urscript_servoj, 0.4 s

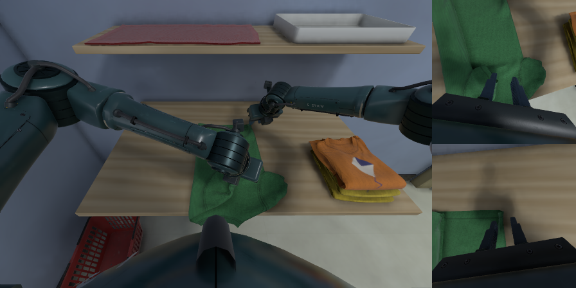R joints 92 29 -111 72 -105 45 -138, 666 -163 836, 53 10 -84, 21 -98 1, 28. L joints 95 10 -105 116 56 -70 90, 394 -71 867, 45 -25 -86, -43 -90 4, 31. Torso joints 328. Base. Head 0 45. Camera 111 0 1258, 71 0 -71, 0 -100 0
servoj([1.5991, 0.5001, -1.9313, 1.2597, -1.8365, 0.7892, -2.4092]) # right
rq_move(190) # right
servoj([1.6524, 0.1793, -1.8320, 2.0194, 0.9830, -1.2256, 1.5680]) # left
rq_move(183) # left
set_torso([0.328])
set_base([0.000, 0.000, 0.0000])
set_head([-0.0004, 0.7855])

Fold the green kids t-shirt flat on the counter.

servoj([1.5767, 0.4522, -1.9217, 1.1818, -1.8153, 0.7808, -2.4436]) # right
servoj([1.6056, 0.0045, -1.8136, 1.8929, 0.9700, -1.2561, 1.6053]) # left
set_torso([0.326])
